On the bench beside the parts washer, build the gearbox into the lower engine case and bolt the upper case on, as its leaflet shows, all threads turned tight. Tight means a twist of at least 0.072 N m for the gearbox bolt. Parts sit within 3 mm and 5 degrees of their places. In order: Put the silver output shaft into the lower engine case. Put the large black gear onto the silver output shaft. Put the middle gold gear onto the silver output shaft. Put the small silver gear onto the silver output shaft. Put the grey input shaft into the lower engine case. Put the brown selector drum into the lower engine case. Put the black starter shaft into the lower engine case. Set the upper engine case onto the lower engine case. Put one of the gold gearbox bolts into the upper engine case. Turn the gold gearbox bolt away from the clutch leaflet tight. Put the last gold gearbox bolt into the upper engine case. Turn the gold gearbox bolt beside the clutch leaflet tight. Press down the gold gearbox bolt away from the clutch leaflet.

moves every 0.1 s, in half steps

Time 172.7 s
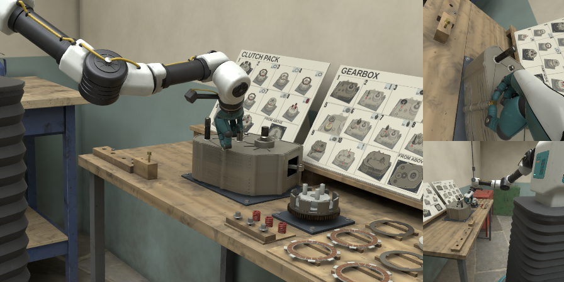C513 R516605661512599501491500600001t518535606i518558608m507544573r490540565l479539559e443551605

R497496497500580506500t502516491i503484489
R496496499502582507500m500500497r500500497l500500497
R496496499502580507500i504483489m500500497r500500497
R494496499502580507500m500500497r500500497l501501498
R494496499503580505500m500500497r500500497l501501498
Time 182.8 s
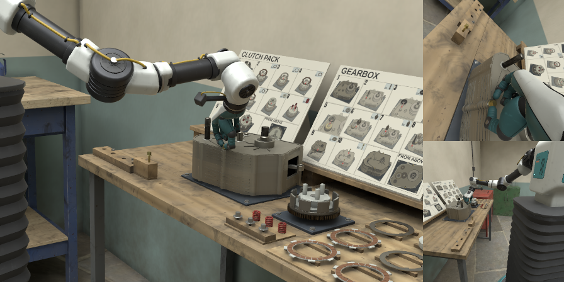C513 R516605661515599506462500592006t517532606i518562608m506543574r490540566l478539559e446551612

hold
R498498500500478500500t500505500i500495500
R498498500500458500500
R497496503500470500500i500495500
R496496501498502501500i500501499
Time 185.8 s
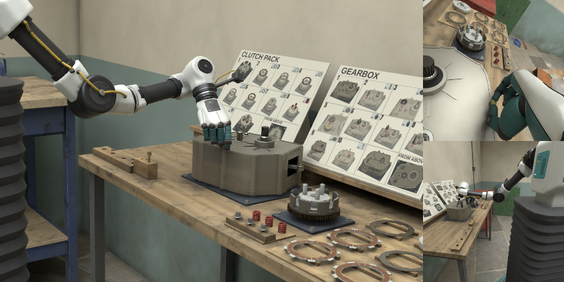C513 R515606660515599505527501404000t517536606i519556608m506545563r490543555l478542550e431570643

R500496500497454503500t500499500i500501500
R500496498496414507500t499497501i499503500
R499496496494388509500t500496501i500503500
R499496496492384506500t500497500
R500496500490382506500t500498500
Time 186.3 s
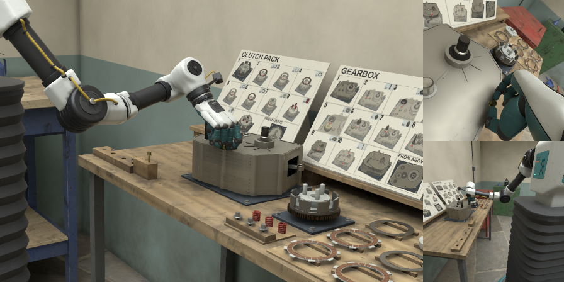C513 R515606660505600507583500444005t516532607i518560608m506545563r490543555l478542550e427574623

R500494502491384504500t500500499i500502500m500500502r500499501l500499501
R501494502489384501500m500499506r500499502l501497503
R499494504490384499500t501501500r500498506l500499504
R499494504492392498500m500500506r500499504l500499503
R500494502493400496500m500500506r500499507l501499505
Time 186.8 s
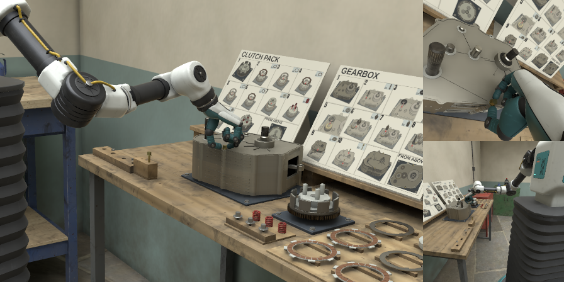C513 R515606660500600499592501539006t517532606i518562608m506544569r490541560l478540554e432561597

R500496502495410495500r500499505l501499504
R499496504495416495500r500499503l501500504
R501494504497420495500m500500501r500500502l500500502
R501494504498422493500
R500496502498422493500
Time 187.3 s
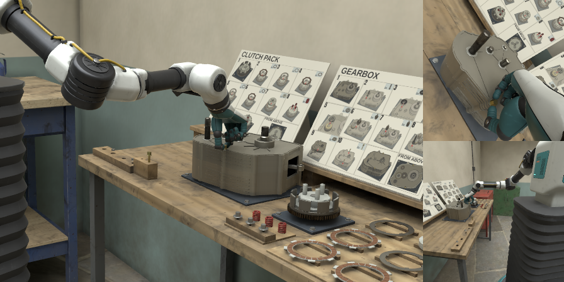C513 R515605660507600496542500591005t517532606i518562608m506544574r490540566l479539559e438551594

R498496500498422493500
R498496501500420494500
R498496501502414492500
R497496503502414492500
R495494505501442494500
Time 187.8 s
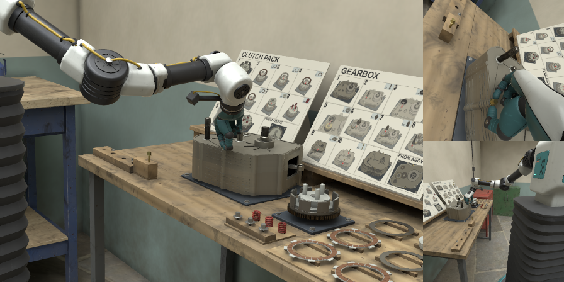C513 R516605660514599504473500596005t517532606i518562608m506544574r490540566l479539559e444551608

R495496505500474498500
hold
R495496497
hold
hold
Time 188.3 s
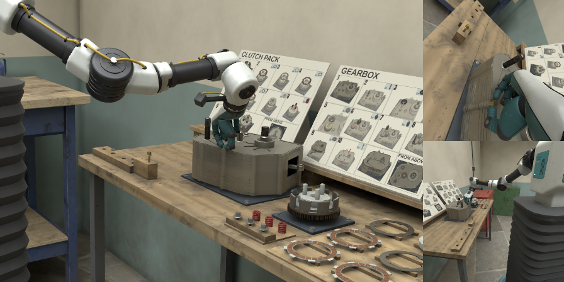C513 R516605661514599506462500592005t517532606i518562608m506544574r490540566l479539559e446551612

R498496500500498500500t500505500i500495500
hold
R498496501498504500500i500495500
R496496499498516500500t500498499i500499499
R497496497499544504500t501504496i502493495m500500499r500500498l500500499
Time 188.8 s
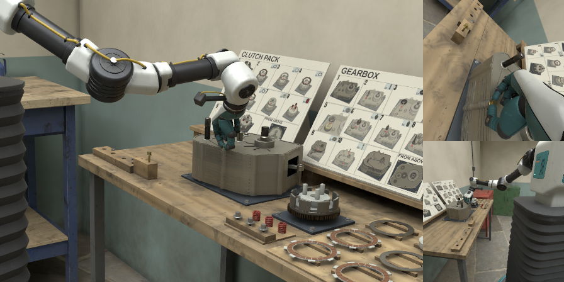C513 R516605661514599505463500593001t517535607i518559609m506543574r490540566l479539559e445551611

R497496497499570506500t502511493i503488492m500500497r500500497l501500497
R497496497498584508500t502515491i503484490
R497496497500582506500t502514492m500500497r500500497l501501497
R494496499502578507500t502515492i501483490m500500497r500500497
R496496499503578505500m500500497r500500497l500500498
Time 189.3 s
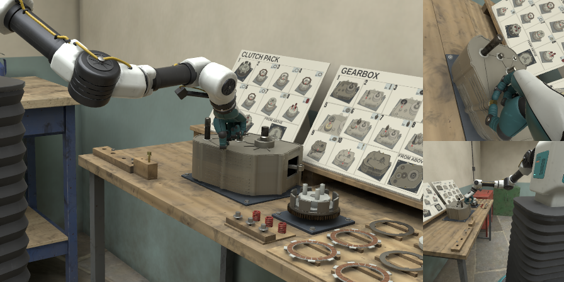C513 R516605660508600497529500596000t517536605i519559608m506544570r490540562l479540556e439551595

R496496499505580505500i503483489m500500497r500500497l500500498
R496496499505580505500m500500497l500500498
R496496499505582505500m500500497r500501497l500501498
R496496499505590505500
R494496499507598504500m500501498l500501498
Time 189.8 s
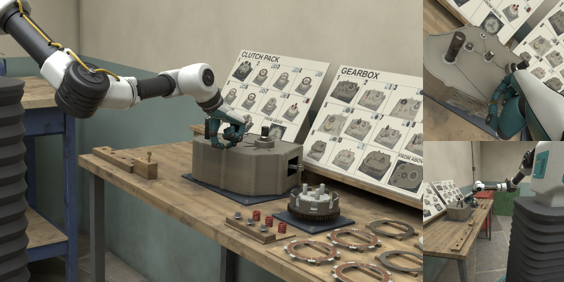C513 R515605660501600499585500553000t517536606i518559609m507544565r491541558l479540552e433558594

R496496501510606502500m500501498r499501499
R496496501510610501500
R496496501511616499500
R498496501511618499500r500501499l500501500
R498496501509618496500
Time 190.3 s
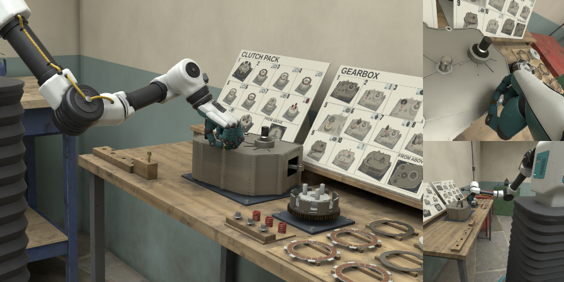C513 R515606660503600508592500461000t518536606i518558609m507545563r490542557l478541551e427573617

R498496501508616494500
R500496502506616491500
R500494502504606491500
R500494502501566494500
hold
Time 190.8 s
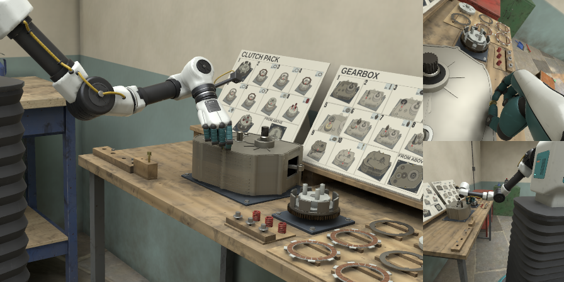C513 R515606660515599506532501405001t517536606i518558608m507545563r490543556l478542551e430570642

R502494500500506498500
hold
hold
R502494500t503514492
R500494500t502507497i502492496
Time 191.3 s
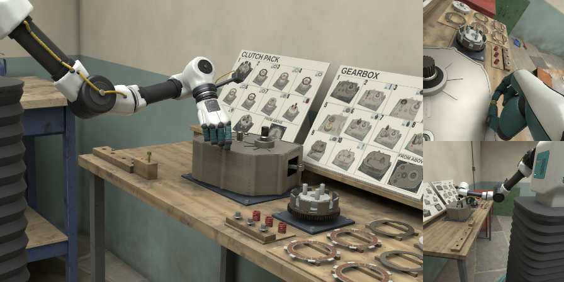C513 R515606660516599505526500404001t517536606i518558608m507545563r490543556l478542551e431570643

R498496500500492500500t500499500i500501500
R499496498499454504500t500497501i500502500
R499496496496412509500t499496500i499504500
R499496496493388511500
R499494498492384508500
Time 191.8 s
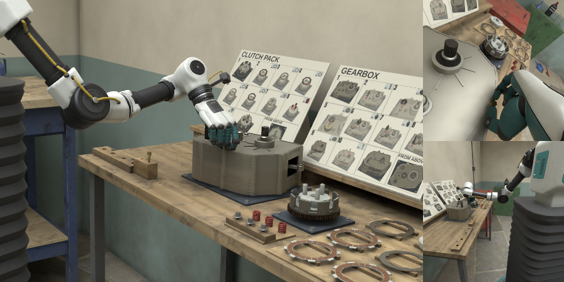C513 R515606660508599508569500428006t516532606i518561609m507545563r490543556l478542551e428574629

R498494500490382506500t501501500i500501500m500500502r500499501l500499501
R500496502491382504500m500499504r500499502l501498502
R499496504489382501500i500500499m500500506r500498506l501498503
R499496504490384499500m500500506l501499506
R499494504490392498500m500500506
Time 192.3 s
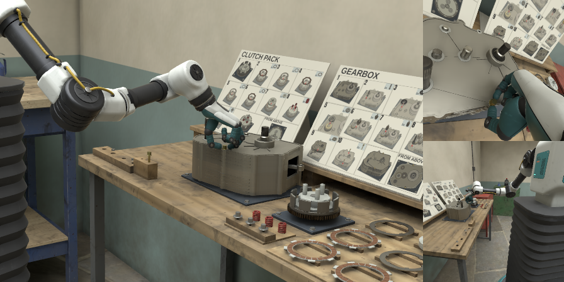C513 R515606660500600500598500521006t517532606i518562608m507544569r490540561l479540555e430565601

R500494502493400496500m500499504r500500502l500500503
R499496504495408497500m500500502r500500502l500500502
R500496502497416495500t500499500m500500502r500500502
R501494504498420493500r500500502
R501494502498422493500r500500502
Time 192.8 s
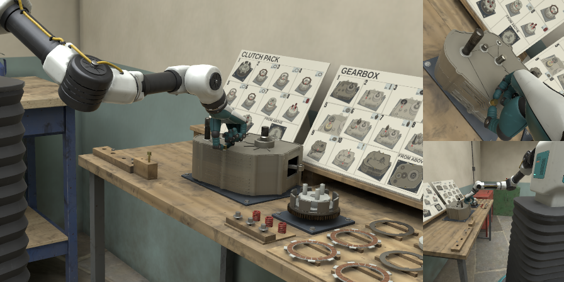C513 R515606660506600496554500584006t517532606i518562608m507543574r490540565l479540559e437552592

R500496502498422493500
R498496501498422493500
R498496501500420494500
R497496503500416492500
R497496503502416492500
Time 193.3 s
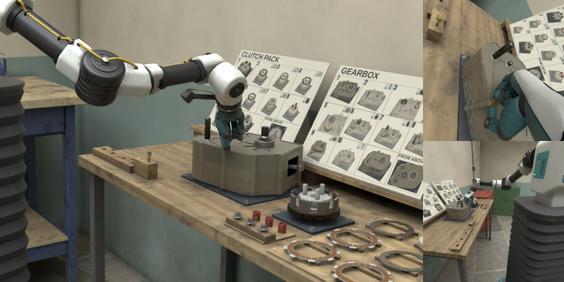C513 R516606660513599501488500599006t517532606i518562608m507543574r490540566l479540559e443551604

R495496505501440494500
R495496503500474498500
hold
hold
hold
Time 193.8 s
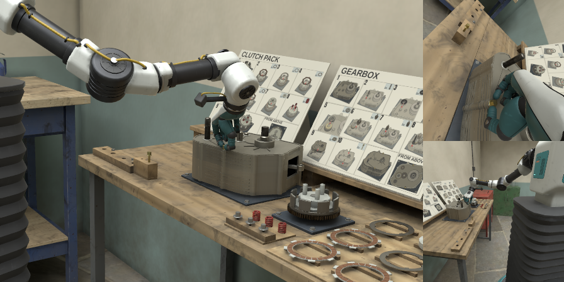C513 R516606661514599506462500592006t517532606i518562608m507543574r490540566l479540559e446551612

hold
R496496499
hold
hold
hold
R498496500500478500500t500505500i500495500
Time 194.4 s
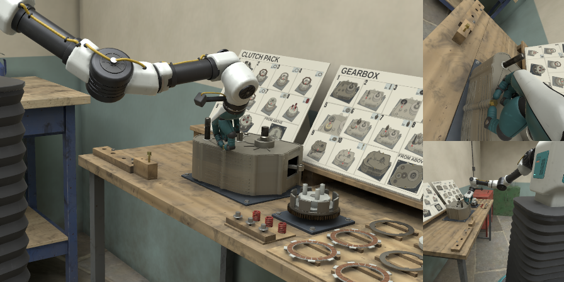C513 R516605661514599506462500592006t517532606i518562608m507543574r490540566l479540559e446551612

R498496500500458500500
R497494503500470500500i500499500
R496496501498502500500i500501499
R497496497497542503500t501499499i501496498
R495496497497572505500t501506496i502489495m500500497r500500498l500500498
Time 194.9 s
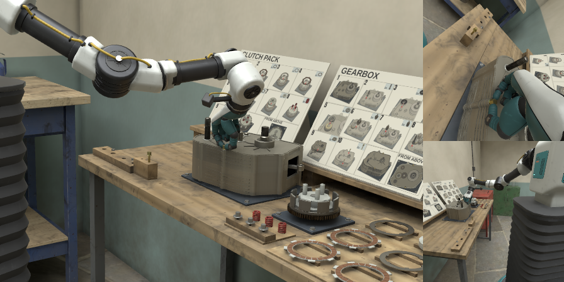C513 R516606661513599506456500590001t517536606i518560608m507544574r490540566l479540559e447550616

R495496497498586508500t502512493i503484492r500500497
R495496497500584506500t502514492i504484490m500500497r500500497l501500497
R495496497502584507500t503515492i504483490m500500497r500500497
R495496497502582507500m500500497r500500497l501501498
R494496499502582507500i504483489m500500497r500500497l500500498
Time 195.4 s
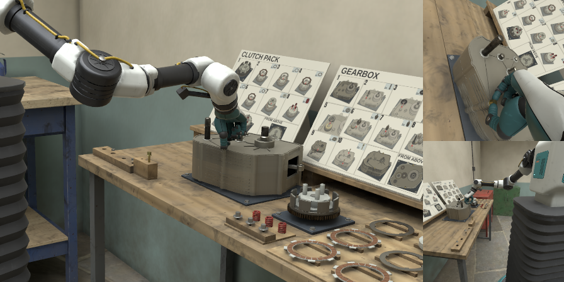C513 R516605660507600498527500596000t518537606i518559609m507544569r490540561l479540555e440551596

R494496499502580507500t502514491m500500497r500500497l500500498
R494498499505580505500
R494498499505582505500m500500497r500501497l500501498
R494496500505584503500
R494496500505590503500
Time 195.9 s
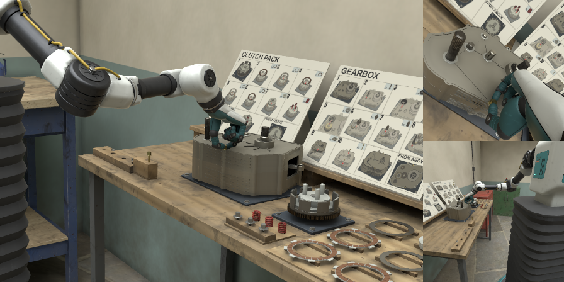C513 R515606660500600499583500556000t517537606i518559609m507544565r490541557l479541552e434557594

R496496501508604502500m500501498r499501499l500501499
R496496501510616502500
R496496501513622499500
R498496501511624497500r500502499
R499496504510624494500
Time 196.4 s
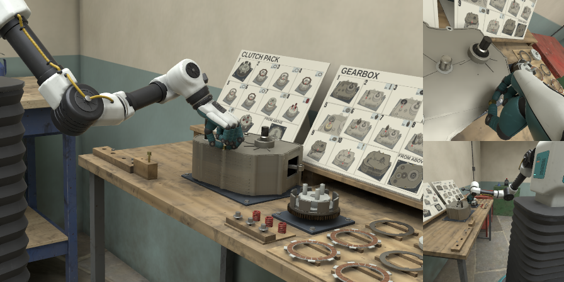C513 R515606660503600508592500462000t518536606i518558608m507545563r490542556l478542551e427572616

R499496504508622494500
R501496504506622491500
R501494502504606493500
R501494502501562494500
R504494501499522498500
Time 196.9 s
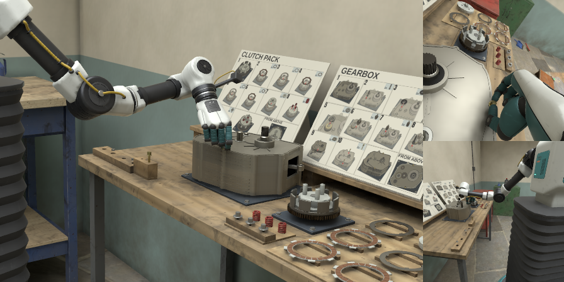C513 R515606660515599506530501405000t517535606i519556607m507545563r490543556l478542551e430570642

hold
hold
R500494500t503513493i503488492
R498496500500492500500t501506497i501495497
R500496498499450504500t500499500i500501500
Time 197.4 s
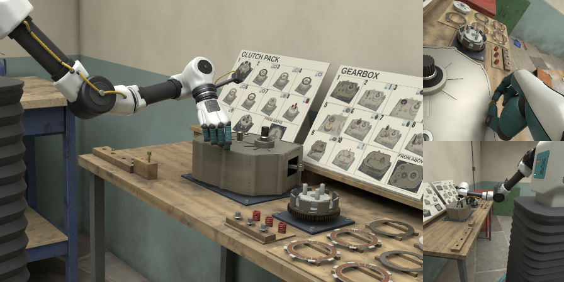C513 R515606660515599505528500404000t517535606i519556608m507545563r490543556l478542551e430570643

R501496496496406507500t500497501i500503500
R501496496493380511500t500496500i500503500
R499496496489372510500
R500494500488370505500
R500494502489372503500t499500500
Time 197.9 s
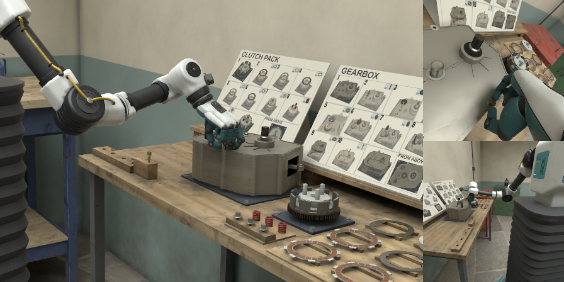C513 R515606659502600506595500468006t517531606i519560608m507545563r490543556l478542551e428572615

R499494504489376501500t500501500i499502500m500499505r500499502l500500502
R499494504490382499500m500499506r500498506l501498505
R499494504493392496500t501501500m500500506r500499504l500499503
R499494504495406495500m499500506r500497504l500498505
R499496504495416495500r500498504
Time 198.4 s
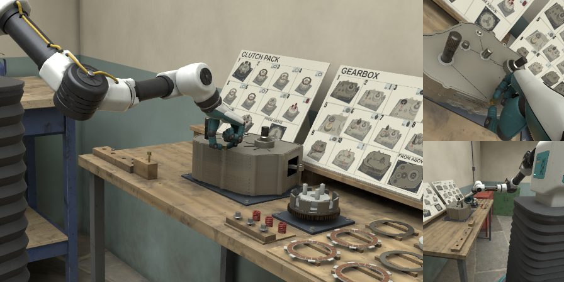C513 R515606660501600498584501554006t517532606i518562608m507544570r490541561l478540555e434557593

R500496502497440495500m500500502l501499503
R501494502m500500502
Rr500501501l501500501
Rr500501501
R498496501500500500500r500501501
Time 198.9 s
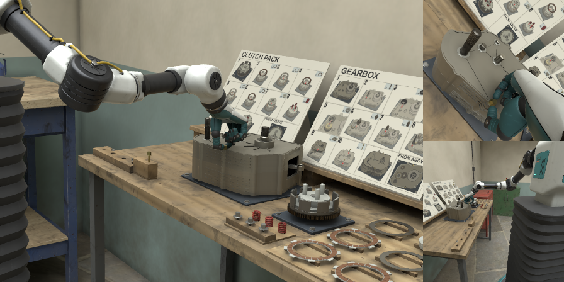C513 R516606660505600497561500579005t517532606i518562608m506543574r490540565l479539559e436553592

R498496501500496500500t500505500i500495500r500500501
R498498501500486500500
R498498501500482500500i501495500
R498498501500492500500t500499500i500499499
R498498500501514502500t501504497i501493496m500500499r500500499l500500499
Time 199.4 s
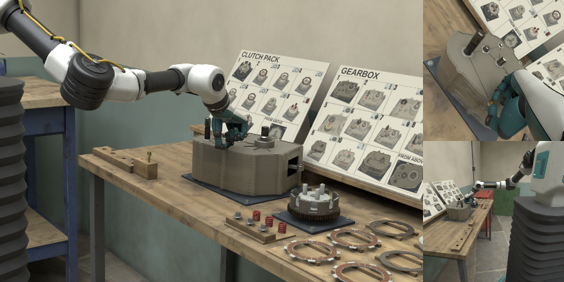C513 R516605660505600497556500583000t517535606i518558608m506543574r490540566l479539559e437552593

R498498500503544505500t502511493i503488492m500500497r500500497l500500497
R496498499505568505500t502514491i503485491m500500497
R494496500505584503500m500500497r500500497l501501497
R493496502507594504500t502514492i499485491m500500497r500500497
R496496501508602502500m500500497r500500497l501501498
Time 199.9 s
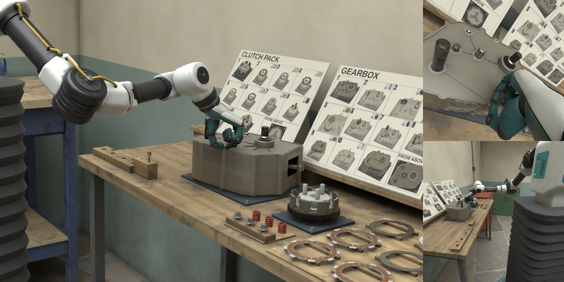C513 R515606660500600501592500540000t517537605i519558608m506543570r490540561l479540556e432560596

R498496501508606500500m500500497r500500497l500500498
R498498501508610500500m500500497l500500498
R498498501509608498500t503515491m500500497r500501497l500500498
R500498502509610496500
R500496502508610494500m500501498l500501498
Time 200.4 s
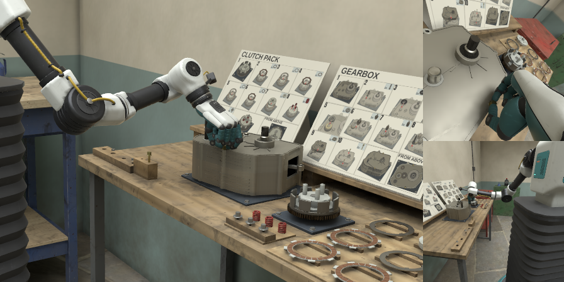C513 R515606660506599509581500442000t517536606i518557608m506543565r490541557l479540552e427573621

R499496504505590495500
R501496504503550497500m500501498r499501499l500501499
hold
hold
R498498500t505513493i503488492r500501500
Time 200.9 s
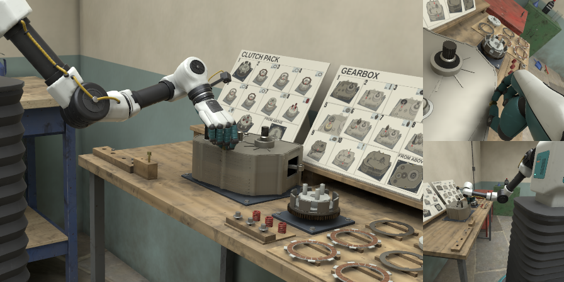C513 R515606660511599508559500419000t515536606i518557608m506545562r490542556l478541551e428573633

R496498499500494502500t502505497i501495497
R499498498497462503500t500499500i500501500r500499500
R500498498494426507500t499496501i499503500r500499500
R499496498492406506500t499496500i499504500
R499496498493402504500
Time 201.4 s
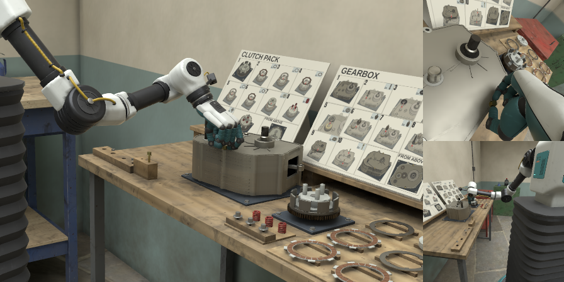C513 R515606660503600507591500458006t515532606i518560608m506545562r490541556l478541551e427573621

R500494500491400502500t501500500i500503500m500499503r500499502l500499501
R500494502491400502500m500499506r500500504l501497503
R499494504492400500500t502501501i500501500m500500506r500500503l501498505
R499496504492408498500m500500506r500501504
R499494504497438497500m500500505r500500504
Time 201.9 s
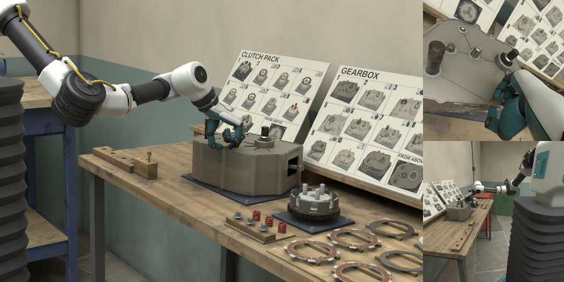C513 R515606660500600499593500538006t517532607i518562608m506544570r490541561l479539556e431563598

Rt501500500m500499503l500500502
Rm500500502r500500502
R500498502500500500500m500500502r500500502l500500502
Rr500500502
Rl500500502
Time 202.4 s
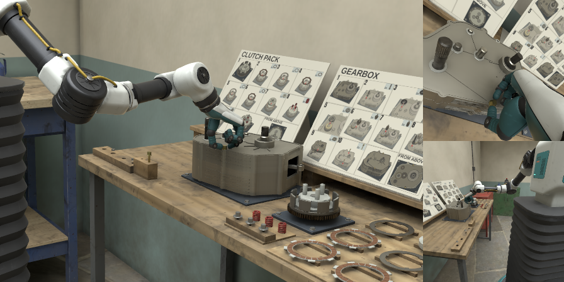C513 R515606660500600499590500543005t517532607i518562608m506543574r490541565l478539559e432560596

R498496500500496500500t500504500i500495500
R498496500500492500500
R498498500500496500500t500504500i501495500
R498498500500510500500t500497500i501494500
R498498501502526500500t500503497i501494497m500500499r500500499l501500499
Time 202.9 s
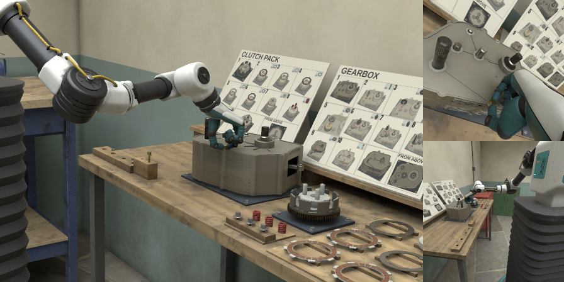C513 R516606660500600500591500541001t517534607i518558610m506543574r490541566l478539560e432560596

R496498501504536501500t501510493i502489492m500500497r500500497l501500497
R494498500504542501500t502516490i503485488
R494496499504544501500t503514492m500500497r500500497l501500497
R496496499504544501500t503514493i503484490m500500497r500500497l501501497
R496496501504542501500t503515492i503483489m500500497
